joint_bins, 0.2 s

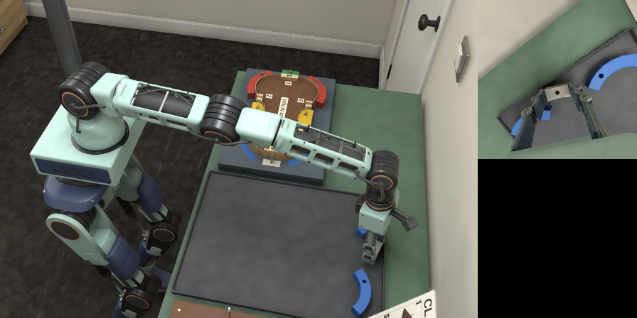R joints 13 79 22 26 -23 70 16, 766 -111 39, 13 -2 -99, -32 -95 -3, 54. Torso joints 407. Base. Camera 578 -859 1150, -14 65 -75, 98 20 0

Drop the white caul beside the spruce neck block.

128 128 128 128 128 128 128 73 128 128 128 128
